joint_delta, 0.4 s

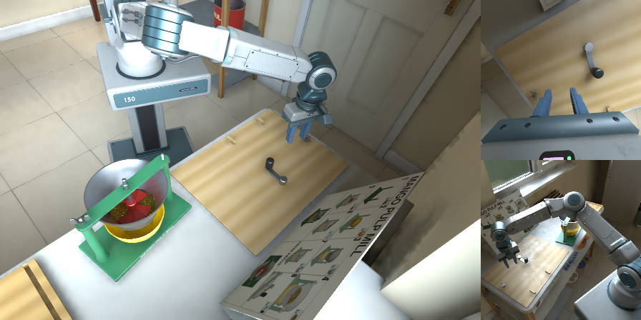R joints 1 66 71 83 117 -75 72, 535 350 96, -1 0 -100, 4 -100 0, 36. Torso joints 480. Base. Camera 1032 -101 724, -57 32 -76, 39 92 9

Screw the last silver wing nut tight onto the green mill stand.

R401539492445475496396500 B500500500
